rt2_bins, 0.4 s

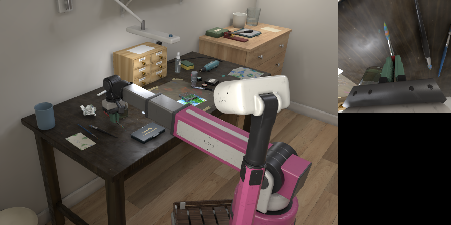R 504 551 789, -1 0 -100, -55 84 1, 7. Camera -904 453 1604, 87 -10 -49, -10 -99 3

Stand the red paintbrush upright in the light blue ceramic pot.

0 139 154 181 127 168 80 255
